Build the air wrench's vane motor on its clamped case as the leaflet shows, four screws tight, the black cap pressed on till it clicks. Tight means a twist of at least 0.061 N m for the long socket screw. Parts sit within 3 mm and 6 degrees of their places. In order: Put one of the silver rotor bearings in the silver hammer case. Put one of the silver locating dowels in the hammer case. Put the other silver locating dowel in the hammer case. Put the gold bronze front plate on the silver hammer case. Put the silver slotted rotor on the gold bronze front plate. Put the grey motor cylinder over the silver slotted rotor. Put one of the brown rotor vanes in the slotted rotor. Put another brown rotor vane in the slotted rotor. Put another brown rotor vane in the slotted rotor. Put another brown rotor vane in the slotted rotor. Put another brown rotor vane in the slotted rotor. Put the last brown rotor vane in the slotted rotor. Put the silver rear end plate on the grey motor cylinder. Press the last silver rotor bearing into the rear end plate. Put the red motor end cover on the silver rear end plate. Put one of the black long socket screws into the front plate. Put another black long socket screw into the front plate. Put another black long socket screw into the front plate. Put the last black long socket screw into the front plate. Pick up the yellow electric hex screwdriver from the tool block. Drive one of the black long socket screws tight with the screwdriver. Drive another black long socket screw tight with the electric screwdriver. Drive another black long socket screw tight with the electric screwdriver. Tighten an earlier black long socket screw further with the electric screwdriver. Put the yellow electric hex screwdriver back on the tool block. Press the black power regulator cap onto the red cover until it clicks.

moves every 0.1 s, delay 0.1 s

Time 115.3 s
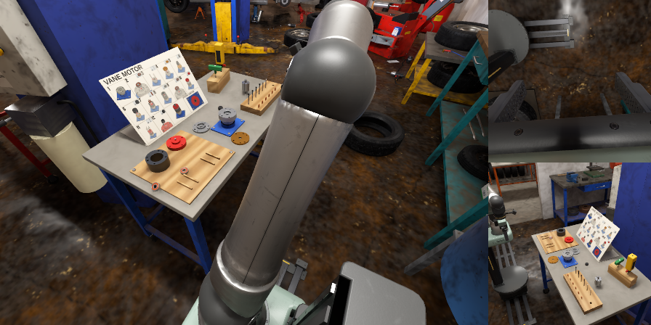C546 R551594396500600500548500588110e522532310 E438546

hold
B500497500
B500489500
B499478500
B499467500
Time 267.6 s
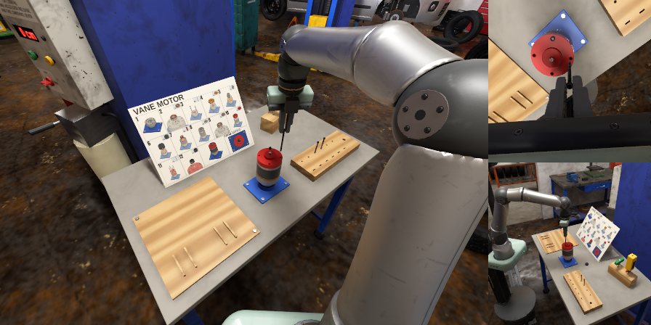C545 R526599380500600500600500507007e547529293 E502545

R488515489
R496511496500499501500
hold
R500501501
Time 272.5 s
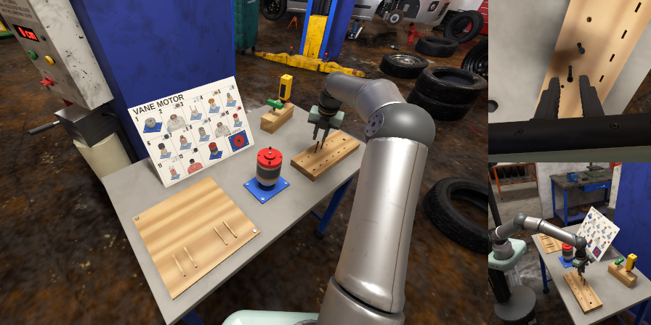C545 R572639420504600508590500457023e565560327 E502545

R501511500
R501511500
R500508500
R500504500
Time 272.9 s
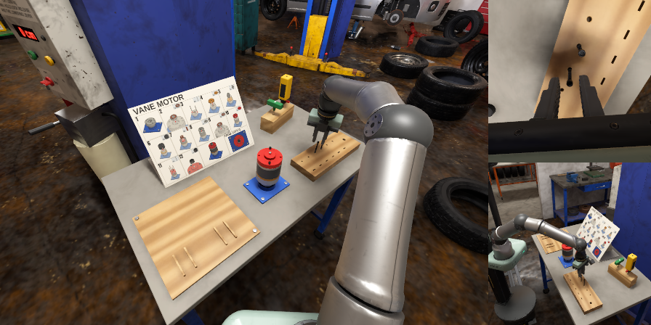C545 R572642420504600508590500456023e565561328 E502545

hold
hold
R500500500500500500477
hold
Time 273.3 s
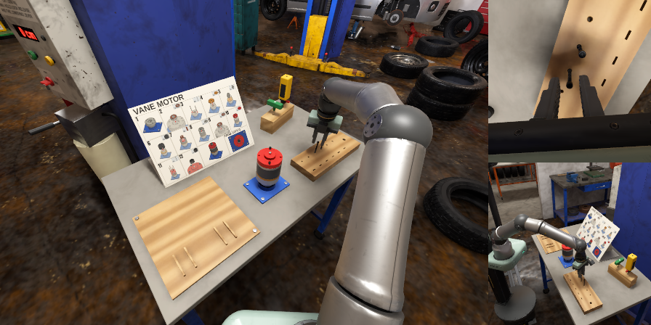C545 R572643420504600508590500456016e565561328 E502545

hold
hold
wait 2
R500493500
R500485500
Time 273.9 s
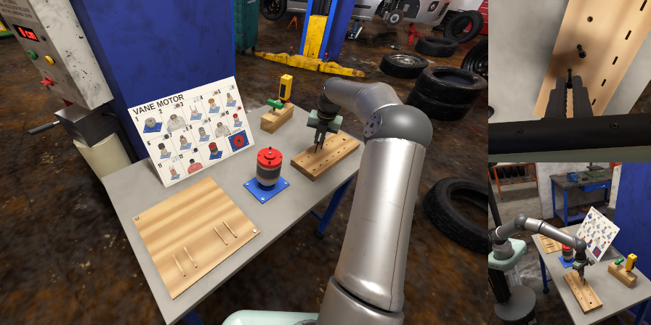C545 R572642420504600507590500456007e565561328 E502545

R500479500
R499477499500498500500
R492474494500488500500
R484472487500478500500
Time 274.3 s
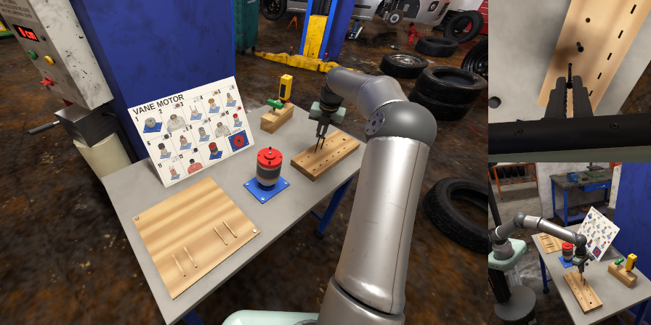C545 R571632419503600508593500463007e564557325 E502545

R476472479500473500500
R470475474500470500500
R467476472500469500500
R467476472499470500500
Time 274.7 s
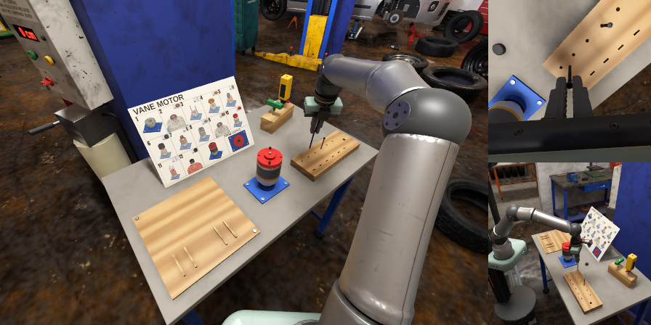C545 R559620408500600510600499507007e562545314 E502545

R466476471499470501500e498482476
R467476471499469501500
R468476471499469500500
R467476472499470500500
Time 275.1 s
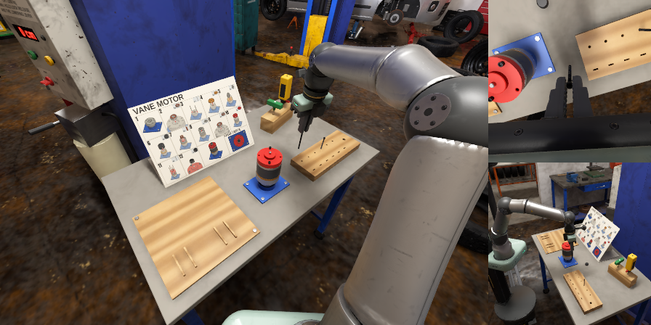C545 R544609395496600508585500552007e560537303 E502545

R466476472499470500500
R469479472499470500500
R476490479500473501500
R485502487500478501500
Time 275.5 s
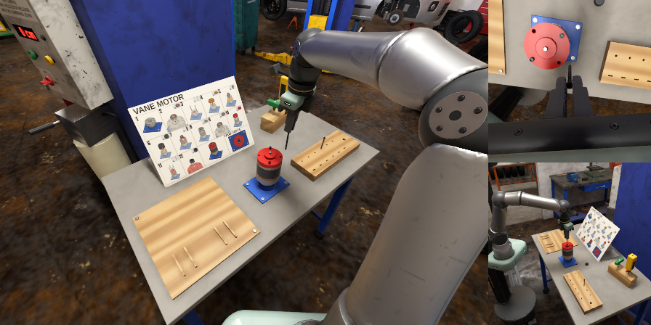C545 R530601384493600505554500584007e557531294 E502545

R493508494499487501500
R498508498
R500505500500500500500
hold
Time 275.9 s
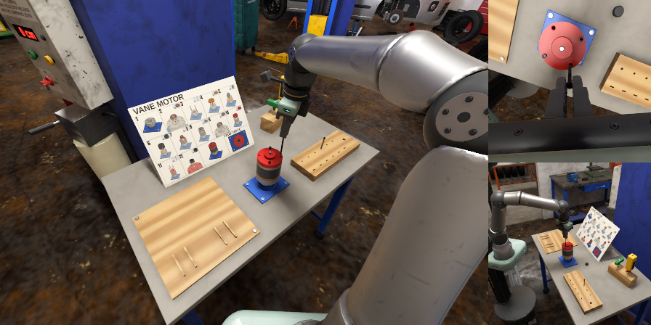C545 R528604382492600503544501590007e557532294 E502545

R500500500
hold
hold
R501503500
R501505500
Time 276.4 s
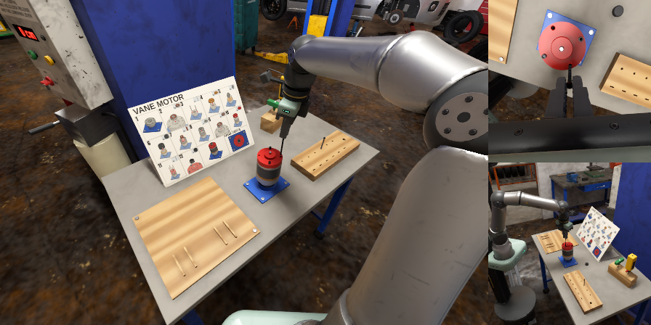C545 R529605382492600503544500590007e557532294 E502545

R501506500500500499500
R500508500
R500514500
R500519500
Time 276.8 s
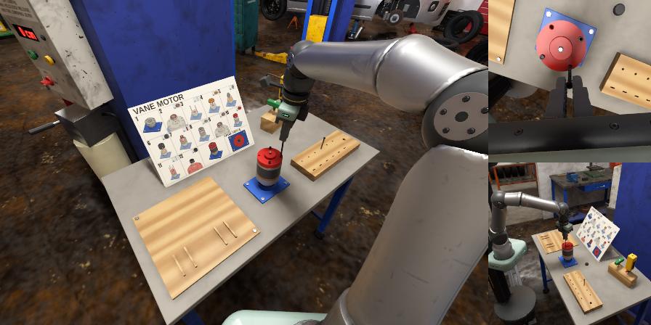C545 R529609382493600503544500590007e557532295 E502545

R500522500e507504506
R500524500
R501524500
R500523500
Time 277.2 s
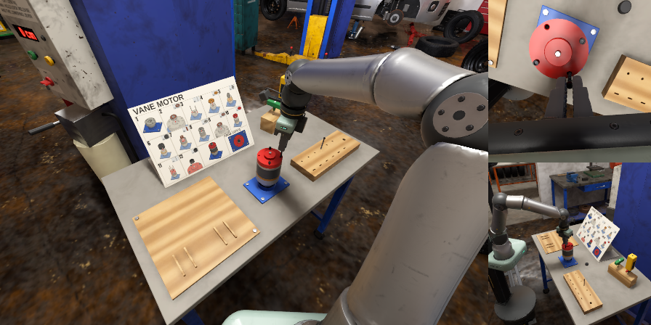C545 R529618382493600503544500590007e559534297 E502545

R500518500
R500512500
R500506499
hold
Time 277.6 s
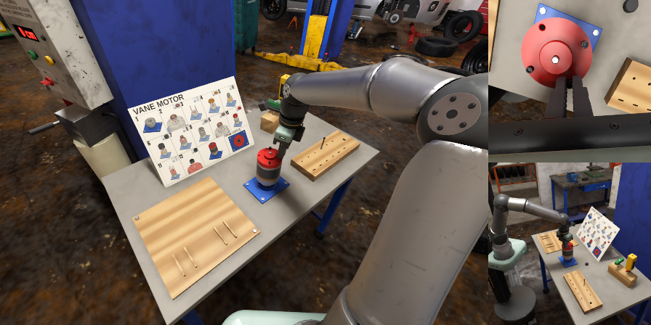C545 R529625382493600503544500590007e560535300 E502545

hold
hold
R500500500500500500510
hold
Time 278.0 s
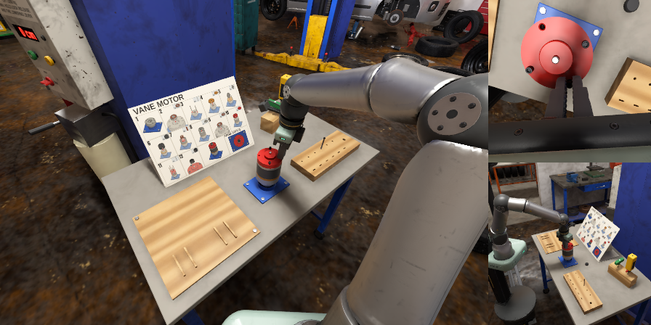C545 R529625382493600504544500590017e560535300 E502545

R500499500
R500495500
R501490501500502500500
R507483507500511500500
